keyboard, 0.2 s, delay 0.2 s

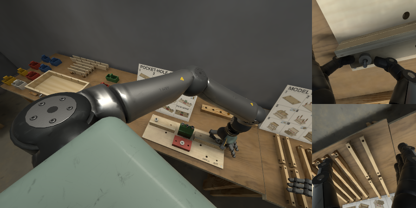R 628 611 -15, 0 100 0, -75 0 66, 126, tips 0 -75 145, 23 74 147, 0 74 147, -23 74 147. L 363 696 251, -1 100 1, -75 -2 66, 34, tips 0 27 129, 23 -98 133, 0 -24 130, -23 -98 133. Base. Head 42 53. Camera 733, 0 80 61, 100 0 0

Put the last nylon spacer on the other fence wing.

L> r4 x2 thumb 0 -3 -1 ring 0 -1 -1
